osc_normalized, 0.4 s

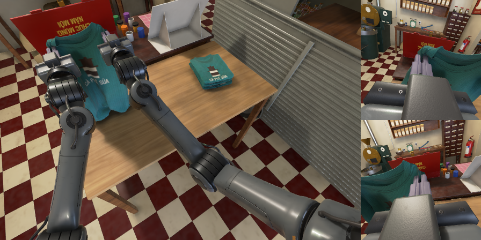R 835 -124 1178, 100 1 0, 1 -100 0, 4. L 836 47 1177, 100 0 0, 0 -100 0, 4. Base. Head -32 56. Camera 220 -38 1506, 47 -30 -83, -53 -85 0

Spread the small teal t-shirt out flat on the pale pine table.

[-0.194, 0.000, -0.178, 0.000, 0.000, 0.000, 0.98, -0.191, 0.001, -0.181, 0.000, 0.000, 0.000, 0.98, 0.000, 0.000, 0.000, 0.000, 0.000]
